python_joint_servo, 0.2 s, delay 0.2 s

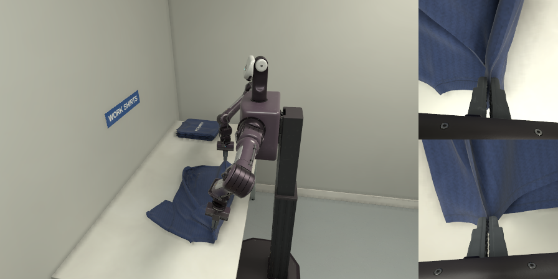R joints 57 83 -96 126 -58 -26 30, 277 -316 880, 2 -1 -100, 100 9 2, 2. L joints 20 92 -80 136 -26 -41 18, 225 294 870, 19 0 -98, -98 1 -19, 4. Torso joints 831. Base. Camera -23 1327 1909, 21 -86 -47, -97 -22 -4
right.servo_j([0.997, 1.447, -1.679, 2.196, -1.009, -0.453, 0.529])
right.gripper.move(0.002)
left.servo_j([0.354, 1.597, -1.392, 2.369, -0.456, -0.715, 0.305])
left.gripper.move(0.004)
torso.move(0.831)
base.move(0.000, 0.000, 0.000)

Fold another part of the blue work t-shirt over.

right.servo_j([1.077, 1.485, -1.587, 2.238, -1.130, -0.377, 0.637])
right.gripper.move(0.000)
left.servo_j([0.516, 1.505, -1.223, 2.342, -0.962, -0.586, 0.631])
left.gripper.move(0.000)
